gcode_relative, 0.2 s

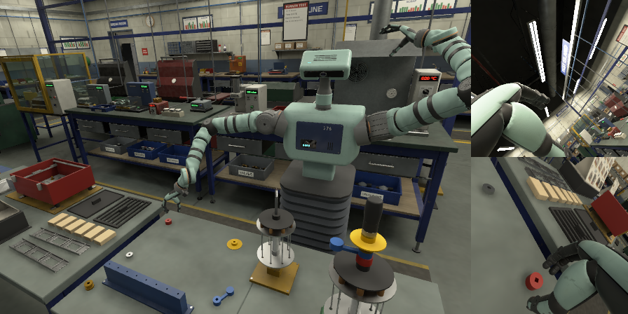R 352 -612 88, 1 3 -100, 37 -93 -3, 43, tips 13 12 105, 20 67 105, 6 67 105. L -153 207 791, -38 -78 -50, 25 43 -87, 81, tips 13 10 103, 18 -89 104, 3 -90 105. Base. Camera 1185 167 812, -82 -42 -39, -44 90 -4

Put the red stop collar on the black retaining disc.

T1 G91 G1 X-5.8 Y-28.7 Z-13.0 A-0.6 B0.6 C-4.4 S42.9
T2 G91 G1 X0.1 Y-0.5 Z0.1
